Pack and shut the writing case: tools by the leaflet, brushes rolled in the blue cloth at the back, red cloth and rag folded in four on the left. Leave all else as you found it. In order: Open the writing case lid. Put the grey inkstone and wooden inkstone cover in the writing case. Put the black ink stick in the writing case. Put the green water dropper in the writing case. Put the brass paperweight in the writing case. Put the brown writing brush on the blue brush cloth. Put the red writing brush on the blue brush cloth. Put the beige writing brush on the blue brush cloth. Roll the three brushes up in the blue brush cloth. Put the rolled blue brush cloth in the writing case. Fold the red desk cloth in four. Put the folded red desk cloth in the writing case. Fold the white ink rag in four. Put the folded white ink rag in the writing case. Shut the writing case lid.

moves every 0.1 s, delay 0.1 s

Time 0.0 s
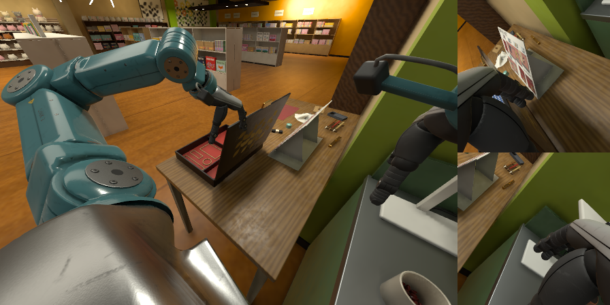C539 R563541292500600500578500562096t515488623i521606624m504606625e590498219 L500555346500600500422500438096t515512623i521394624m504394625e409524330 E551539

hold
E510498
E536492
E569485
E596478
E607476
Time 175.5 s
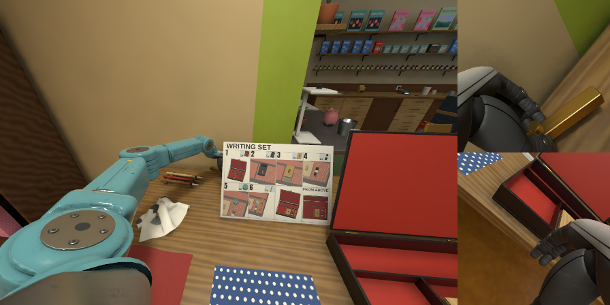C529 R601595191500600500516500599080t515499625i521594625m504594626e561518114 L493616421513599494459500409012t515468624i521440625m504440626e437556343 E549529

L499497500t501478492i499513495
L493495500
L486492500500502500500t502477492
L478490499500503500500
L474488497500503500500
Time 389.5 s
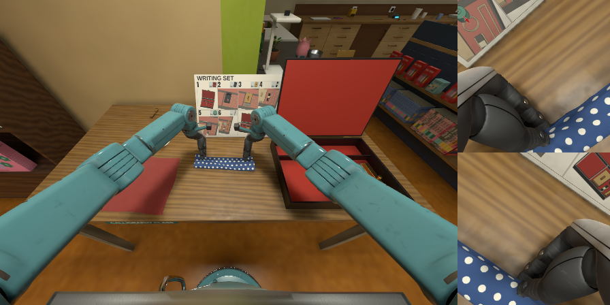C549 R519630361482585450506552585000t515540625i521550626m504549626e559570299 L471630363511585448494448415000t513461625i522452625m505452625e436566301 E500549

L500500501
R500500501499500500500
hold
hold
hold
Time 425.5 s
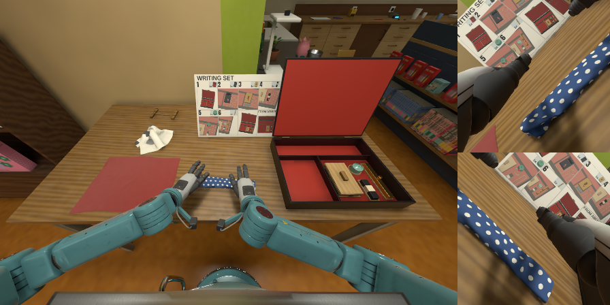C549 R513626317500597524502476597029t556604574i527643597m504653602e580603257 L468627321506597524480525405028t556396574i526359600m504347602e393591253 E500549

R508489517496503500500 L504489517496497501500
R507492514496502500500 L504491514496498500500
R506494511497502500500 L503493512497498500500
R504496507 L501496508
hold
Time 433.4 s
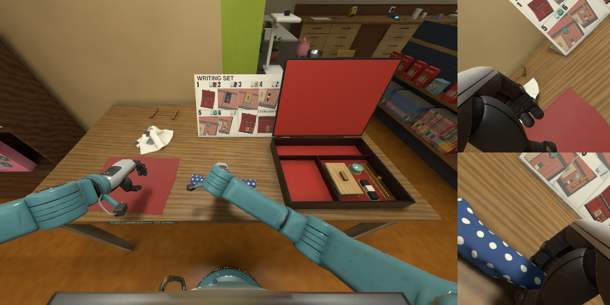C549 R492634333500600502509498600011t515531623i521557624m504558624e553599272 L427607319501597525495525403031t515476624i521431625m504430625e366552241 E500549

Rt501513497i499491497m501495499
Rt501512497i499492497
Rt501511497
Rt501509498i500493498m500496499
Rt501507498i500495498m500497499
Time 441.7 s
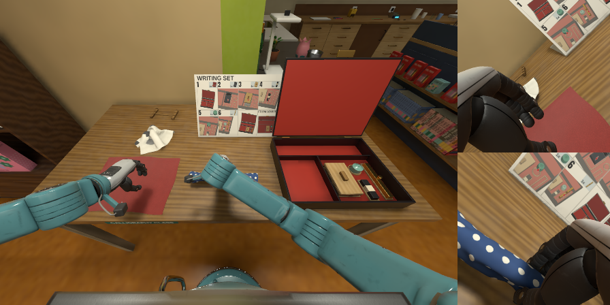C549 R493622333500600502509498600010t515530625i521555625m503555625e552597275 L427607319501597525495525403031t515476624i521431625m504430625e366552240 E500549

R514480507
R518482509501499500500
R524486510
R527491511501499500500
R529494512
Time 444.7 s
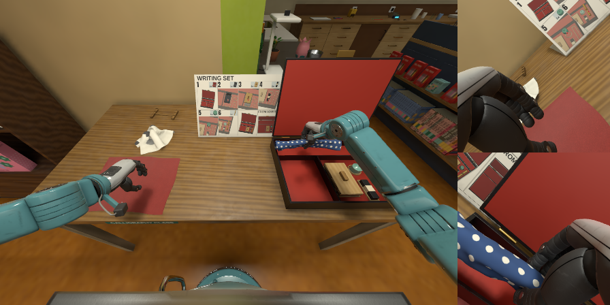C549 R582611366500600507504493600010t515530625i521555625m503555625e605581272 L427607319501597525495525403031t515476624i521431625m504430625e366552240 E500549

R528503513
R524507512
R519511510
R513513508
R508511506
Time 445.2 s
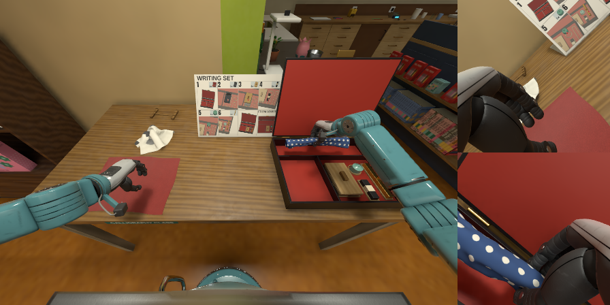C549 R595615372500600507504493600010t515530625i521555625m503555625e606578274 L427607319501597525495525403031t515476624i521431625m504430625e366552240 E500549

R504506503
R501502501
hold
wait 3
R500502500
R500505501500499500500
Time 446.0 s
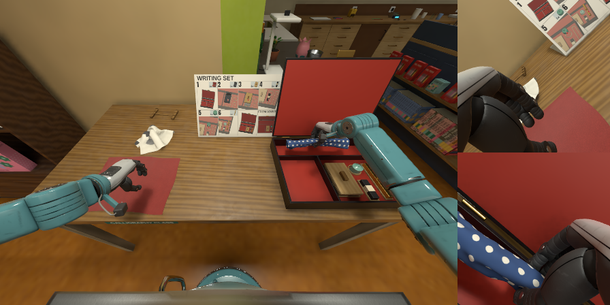C549 R596617373500600507504493600010t515530625i521555625m503555625e605578275 L427607319501597525495525403031t515476624i521431625m504430625e366552240 E500549

R500508501
R500509501
R500510501
R500511501
R500511501
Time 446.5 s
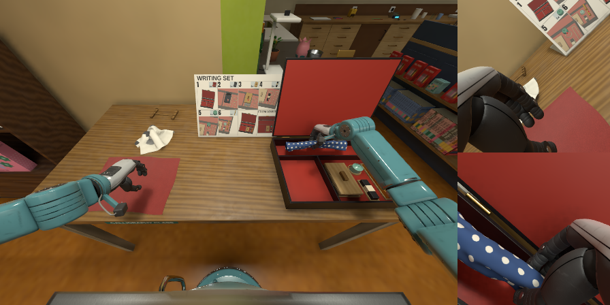C549 R596621374500600507503493600010t515530625i521555625m503555625e604579275 L427607319501597525495525403031t515476624i521431625m504430625e366552240 E500549

R500511500
R500510500
R500510500
R500511500
R500510500
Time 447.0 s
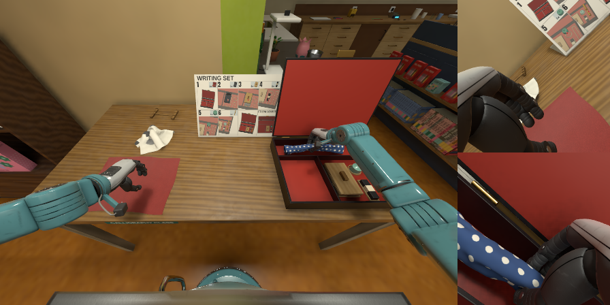C549 R596627374500600507503493600010t515530625i521555625m503555625e602580275 L427607319501597525495525403031t515476624i521431625m504430625e366552240 E500549

R500508500
R500505500
hold
R500501500
hold
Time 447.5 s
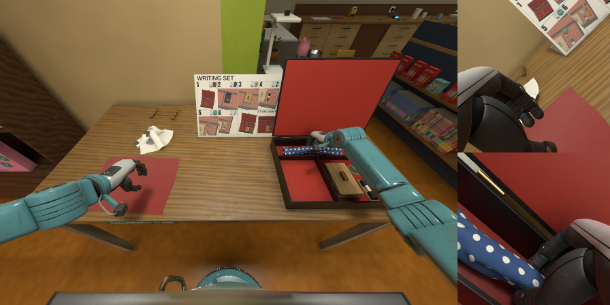C549 R596630374500600507503493600010t515530625i521555625m503555625e602581275 L427607319501597525495525403031t515476624i521431625m504430625e366552240 E500549

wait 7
Ri499489496
R500499499t501513497i499495498m501499499
Rt500504499i500504500m500506500
R500499499t500498500i500510500m501510500
Ri500510500m500509500
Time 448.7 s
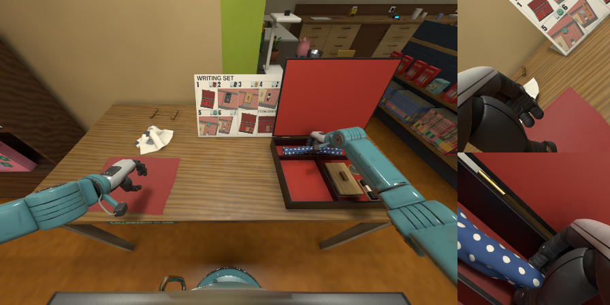C549 R596630374500600507503493600010t515531625i521557626m504557625e602581274 L427607319501597525495525403031t515476624i521431625m504430625e366552240 E500549

Rt500496500m500510500
Rt500498500i500502500m500510501
Rm500510501
Rm500511502
R500498504500499500500m500511502
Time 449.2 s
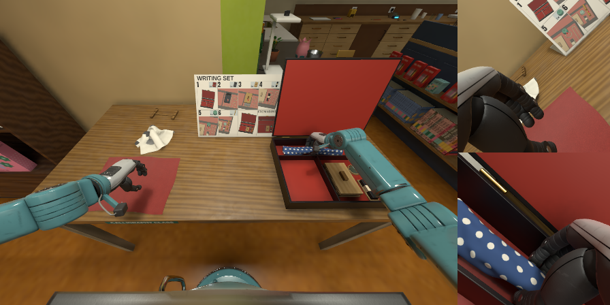C549 R596631373500600507503493600020t515528624i521566626m504561624e602582274 L427607319501597525495526403031t515476624i521431625m504430625e366552241 E500549

Rm500512502
Rm500512502
Rm500513502
Rm500513502
Rt500495500i500504500m500518502
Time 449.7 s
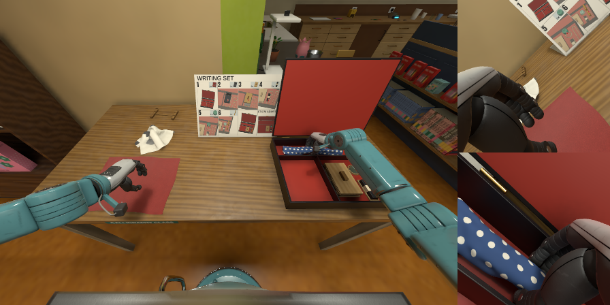C549 R596631373500600507503493600020t515529624i521565626m504562624e602582274 L427607319501597525495526403031t515476624i521431625m504430625e366552241 E500549

R499497504t500492500i500505500m500521501
R499496504501499500500t500490500m500522501
R499494503502499500500t499487501m500522501
R499493503t499485502m500522501
R500497502500499500500t499486501m500519500
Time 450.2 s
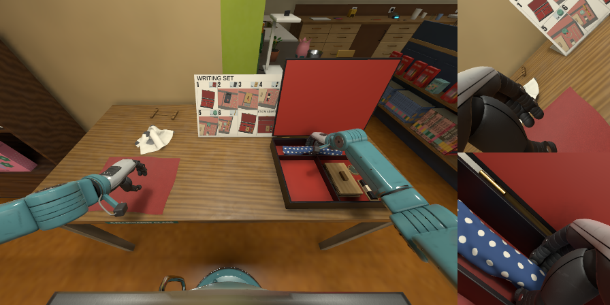C549 R596629373500600509503491600026t515529623i521570626m504570625e603582273 L427607319501597525495526403031t515476624i521431625m504430625e366552241 E500549

R500496501501499500500t499485501
R500497501t499485501
R500500501t500487501m500515501
Rm500513501
Rm500513502
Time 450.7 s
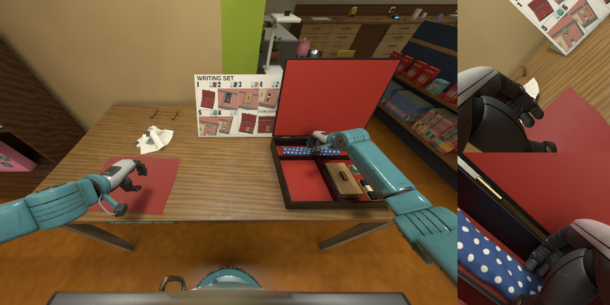C549 R596628373500599511503489599033t515524624i521570626m504574624e604582272 L427607319501597525495525403031t515476624i521431625m504430625e366552241 E500549

Rt500487501m500512502
Rm500511502
hold
Rm500510502
Rm500509502
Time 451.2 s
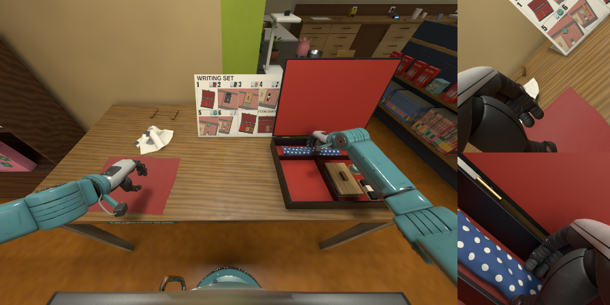C549 R596628373500599511503489599034t515523624i521570626m504574626e604582272 L427607319501597525495525403031t515476624i521431625m504430625e366552241 E500549

Rm500509501
Rm500508501
Rt499488500m500507500
hold
Rm499506500
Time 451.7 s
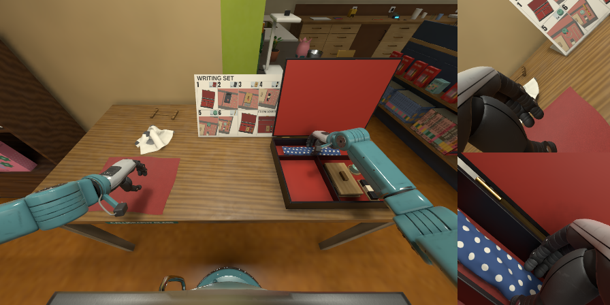C549 R596628373500599511503489599035t515522624i521570626m504574626e604582272 L427607319501597525495525403031t515476624i521431625m504430625e366552241 E500549

hold
Rt499489501m500506501
Rm500506501
hold
Rt499490501m500505501
hold
R500499499t500491500
R500490499t500492500m500505501
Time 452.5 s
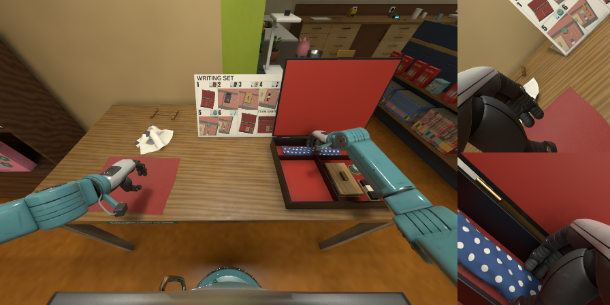C549 R596628373500599511503489599035t515521625i521570626m504572626e604582272 L427607319501597525495525403031t515476624i521431625m504430625e366552240 E500549

R500479498501499500500m500504500
R500470495502499500500t500495500
R497468490502498500500t500508499i500498499m500496499
R489470482502498500500t500504500i500501500m500498500
R483475475502498500500t500507500i500501500m500495500
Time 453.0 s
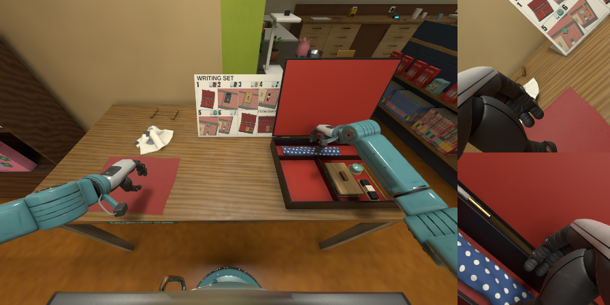C549 R596616371500599513501487599042t515515625i521570625m504576626e608580270 L427607319501597525495525403031t515476624i521431625m504430625e366552240 E500549

R478480470502498500500t501506499i500498500m500498499
R476484469502498500500t500502499i500501500m500498499
R474488468501498500500t500501500i500501500m500499500
R472492469501498500500
R470495470502498501500
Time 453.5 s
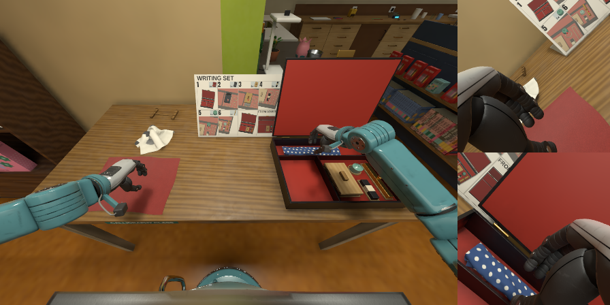C549 R584606356500599517498483599034t515522624i521570625m504572625e614580259 L427607319501597525495525403031t515476624i521431625m504430625e366552240 E500549

R469497471503498501500
R468498473503498500500e499506489
R466499474502498500500
R465499475502498501500
R465500476502498501500
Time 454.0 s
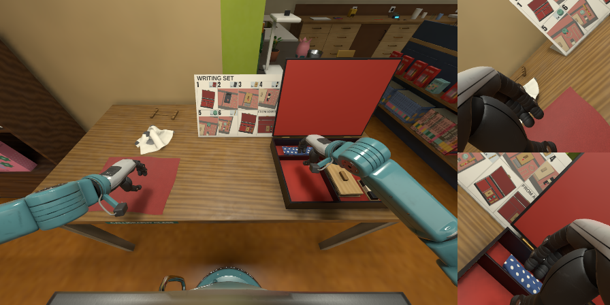C549 R567604341499598522494478597034t515522625i521571625m504571626e614584252 L427607319501597525495525403031t515476624i521431625m504430625e366552241 E500549

R467500479502498500500
R471500483
R477500487501499500500
R483500491
R491500495
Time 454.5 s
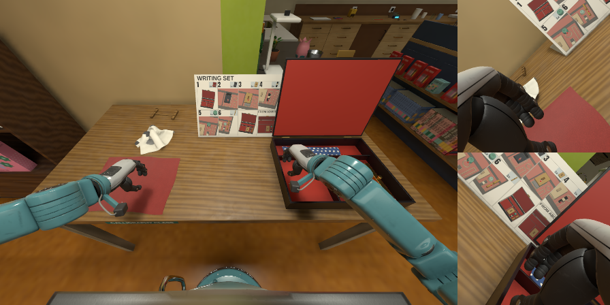C549 R551604331498597525492475596034t515522625i521571625m504571626e607591252 L427607319501597525495525403031t515476624i521431625m504430625e366552240 E500549

hold
hold
hold
B499503500
B498511500
R499500500501500500500 B496521500
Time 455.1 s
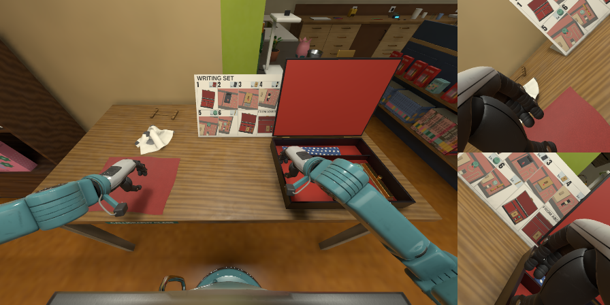C549 R549604329498597525492475596034t515522625i521571625m504571626e605592252 L426607319501597525495525403031t515476624i521431625m504430625e366552240 E500549

B493531501
B491540501
B490547501
B488554501
B487559501
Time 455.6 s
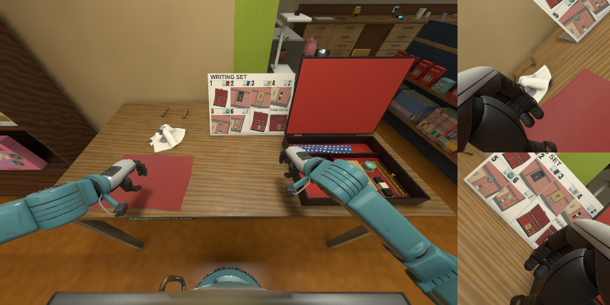C549 R549604330498596526492474596034t515522625i521571625m504571626e605592252 L426607319501597525495525403031t515476624i521431625m504430625e366552241 E500549

B486562501
B486564501
B486565501
R500500500 B486565501
B486562501
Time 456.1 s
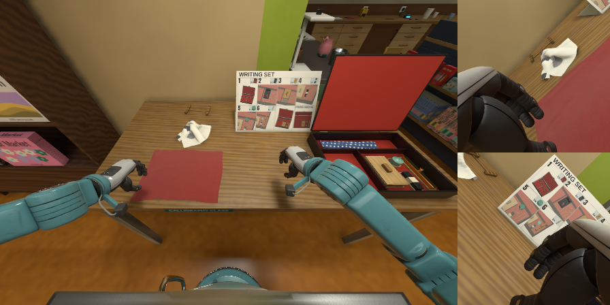C549 R549604330498596526492474596034t515522625i521571625m504571626e605592251 L427607319501597525495525403031t515476624i521431625m504430625e366552240 E500549

B487558501
B489553501
B490546501
B492538500
B494530500
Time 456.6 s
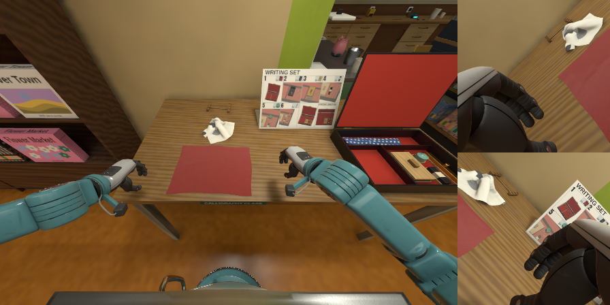C549 R549604329498596526492474596034t515522625i521571625m504571626e606592251 L427607319501597525495525403031t515476624i521431625m504430625e366552240 E500549

B495521500
B497511500
hold
hold
hold
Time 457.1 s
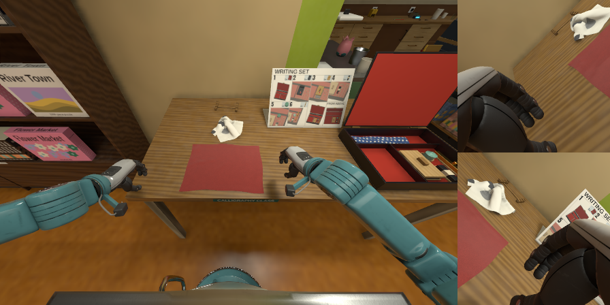C549 R549604330498596526492474596034t515522625i521571625m504571626e605592252 L427607319501597525495525403031t515476624i521431625m504430625e366552241 E500549

hold
hold
hold
hold
R497501500502500501500t500503500i500499500m500499500 L504501502502500499500
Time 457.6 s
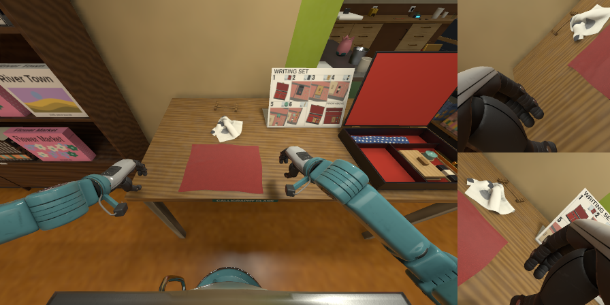C549 R549604329498596526492474596034t515522625i521571625m504571626e605592251 L427607319501597525495525403031t515476624i521431625m504430625e366552240 E500549

R494503499503500502500t500507498i500496499m500497499 L509503504504500498500
R492505499505500503500t500502500i500499500m500499500 L513505505505500497500
R490506500506501503500t500499500i500499500m500499500 L515505506506501497500
R489508499506501503500 L517506507507501497500
R488509500507500504500 L518508508507501496500
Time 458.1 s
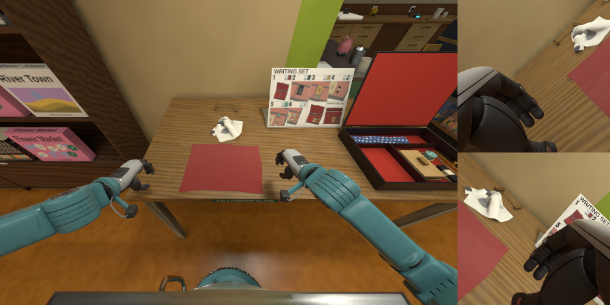C549 R545606330494594534494466594029t515525624i521569625m504569625e603595248 L432609322505594533495533406031t515476624i521431625m504430625e368560241 E500549

R488510500508500504500 L518509509507501496500
R488511500507500504500 L517510509508501496500
R488511501507500504500 L516510508508500496500
R488512502508501504500 L516511508508500496500
R488512501508501504500 L516511509508501496500
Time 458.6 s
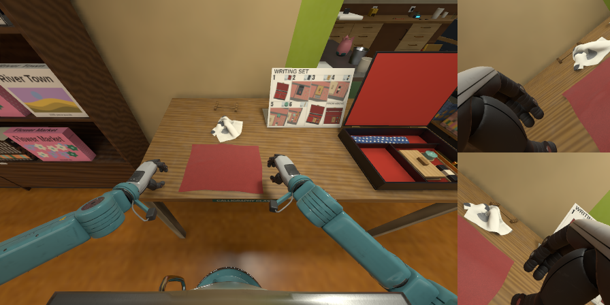C549 R538611331488588546497454589030t515524624i521569625m504569625e599599240 L442613327512588546497546411031t515476624i521431625m504430625e375574240 E500549

R488513501507500504500 L515511509507501496500
R488514502507500503500 L515511509507500497500
R487515503507500503500 L515512510507500498500
R486515504506500502500 L515513510506500499500
R486515505506500500500e481508494 L515513511506500500500e519518503
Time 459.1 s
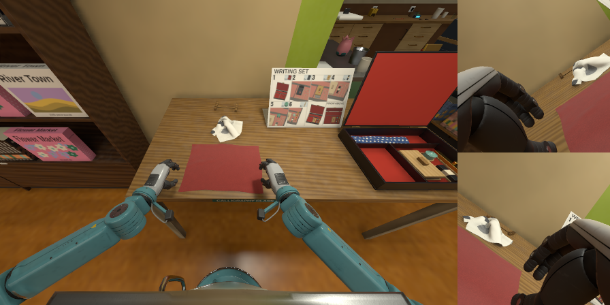C549 R531618332483580557500442582030t515524624i521569625m504569625e590604232 L450619332517581557499557418031t515476624i521431625m504430625e385587238 E500549

R487516505506500500500e481507494 L514513511506500500500e519517502
R488518505505500500500e480506493 L512514510505500500500
R492518504504500500500e483505493 L508516507504500499500
R497517502503500500500e487504493 L504517504504500500500
R499514501502500500500e491502494 L502515502
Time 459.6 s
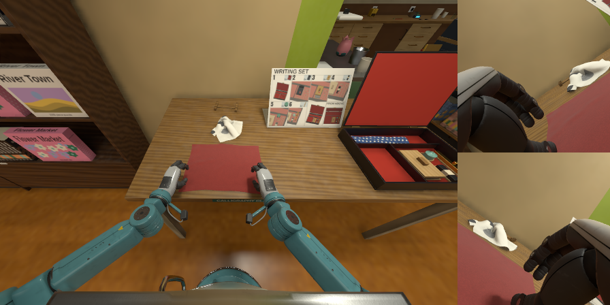C549 R526627335483575564500435576030t515524624i521569625m504569625e580608229 L456627337518575564500565424031t515476624i521431625m504430625e395596238 E500549

R499511500e494501496 L501511501
R500506500 L500506500
hold
hold
hold
R501501499t499497501 L500500498t499501500
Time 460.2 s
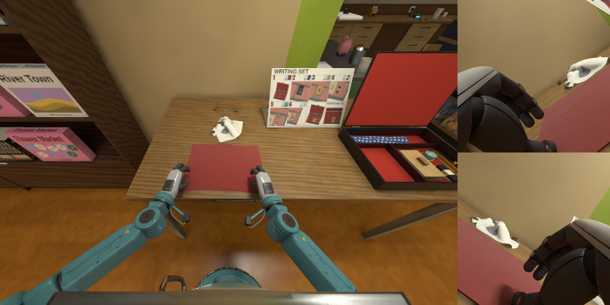C549 R525631335483574565500434575028t516526624i521569625m504569625e578609227 L457631337517574565499566425029t516475624i521431625m504430625e398598236 E500549

R501501497t499496501 L500500496
R501501495 L500500494
R500501493t499495501 L500500493t499502500
R500500492 L500500491
R500500491t499494501 L500500490
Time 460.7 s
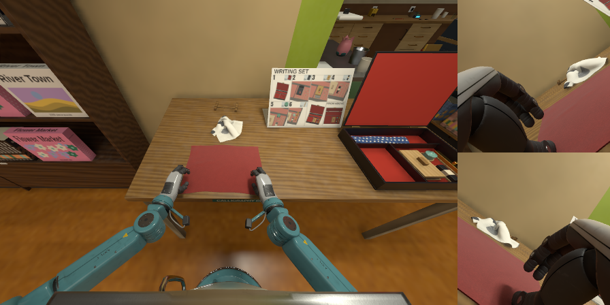C549 R525631333483574565500434575027t515527624i521569625m504569625e578608225 L457631335517574565499566425029t515475624i521431625m504430625e398598234 E500549

R501501491t499494501 L500500490
R501501491 L500501491t500502501
R500501491t499493500 L500501491
R500501491 L500500490
R500501492 L500500490
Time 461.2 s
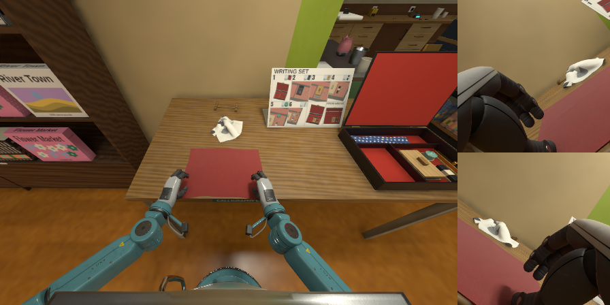C549 R525630328483574565501434575028t515525624i521569625m504569625e578608221 L457631329517574565499566425029t515475624i521431625m504430625e397598230 E500549

R500501492t499494501 L500501490
R500501492 L500501491
R500501492 L500501492t499503500
R500501494t499494501 L500501494
R500501495 L500500495t499504500
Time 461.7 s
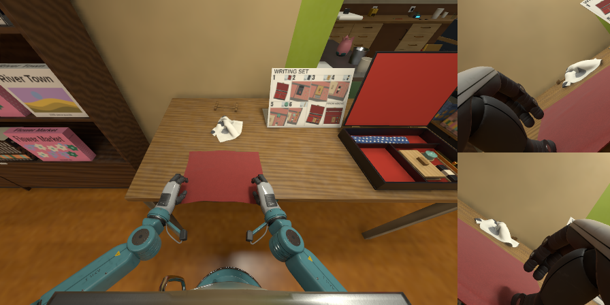C549 R525630324483574565501434575029t515525624i521569625m504569625e578607217 L457631325517574565499566425029t515474624i521431625m504430625e396597226 E500549

hold
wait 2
Rt498494501
R500500499 L500499500
R500497498 L500496499
R500495495 L501494495
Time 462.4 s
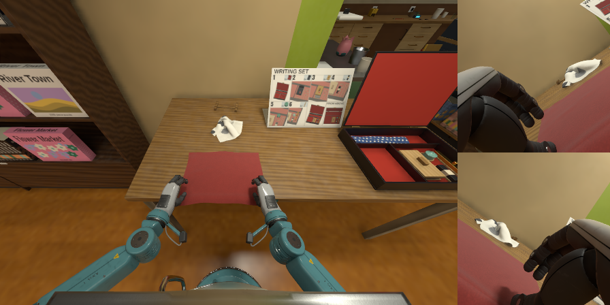C549 R525630323483574565501434575031t515523625i521569625m504569625e578607215 L457630323517574565500566425031t515477624i521431625m504430625e396597225 E500549

R501495491 L501494491t500499500
R501496488t500501500e504496490 L501496488e494495494
R500498486501500500500t501504499e502496488 L500498486501501499500t500498500
R500499485t501505499 L500500485
R500500485501500500500 L500501485501500500500t500499500
